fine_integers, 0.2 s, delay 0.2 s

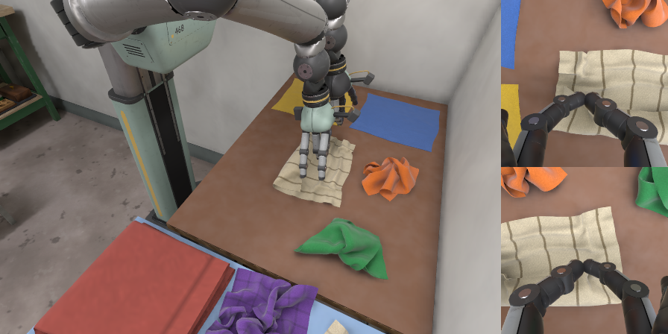R 547 -67 919, 27 -1 -96, 1 -100 1, 0, tips 0 -9 144, 23 90 139, 0 5 146, -23 90 139. L 545 104 918, 28 1 -96, 1 -100 -1, 0, tips 0 9 145, 23 -91 138, 0 -6 147, -23 -90 139. Base. Camera 648 -654 1429, -34 63 -70, 89 46 -2
54702,-6655,91865,30985,119,4256,0,0,-928,14392,2303,9007,13851,0,536,14626,-2303,8982,13875,54469,10385,91807,-31005,-131,-4430,0,0,859,14466,2303,-9058,13810,0,-564,14698,-2303,-8977,13861,0,0,0

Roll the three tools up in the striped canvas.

56704,-7018,89532,31170,440,2873,3101,0,-2646,14452,2303,10182,12945,0,2452,14730,-2303,10177,12927,56361,10835,89452,-31193,-451,-2971,3175,0,2655,14433,2303,-10224,12947,0,-2509,14660,-2303,-10182,12985,8,0,0
